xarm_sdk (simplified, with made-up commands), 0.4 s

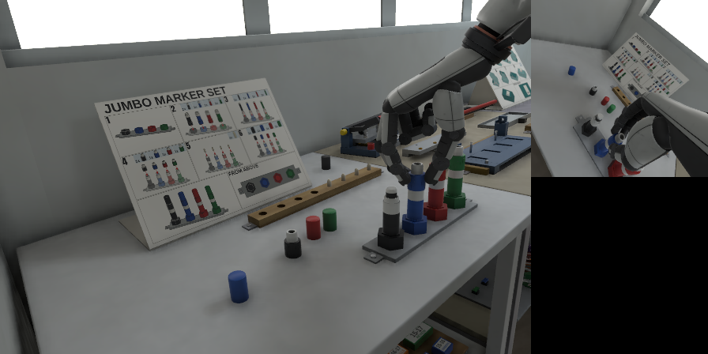R 471 108 963, 0 0 -100, 82 58 -1, 17, tips 22 47 176, 34 85 178, 9 86 178, -14 58 81, -31 59 73. Base. Camera 60 553 1167, 87 -37 -32, -42 -90 -10
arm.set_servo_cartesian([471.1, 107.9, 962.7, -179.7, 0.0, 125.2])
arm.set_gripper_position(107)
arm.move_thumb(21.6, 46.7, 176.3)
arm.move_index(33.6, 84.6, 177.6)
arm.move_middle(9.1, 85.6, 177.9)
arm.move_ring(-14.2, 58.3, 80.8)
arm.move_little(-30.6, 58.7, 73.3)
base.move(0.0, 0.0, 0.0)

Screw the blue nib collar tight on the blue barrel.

arm.set_servo_cartesian([470.3, 108.2, 961.3, -179.6, 0.3, 105.1])
arm.set_gripper_position(14)
arm.move_thumb(23.4, 65.7, 170.3)
arm.move_index(31.9, 76.0, 174.6)
arm.move_middle(8.7, 76.1, 173.9)
arm.move_ring(-14.4, 61.6, 78.9)
arm.move_little(-30.4, 59.5, 71.9)
base.move(0.1, 0.1, 0.0)
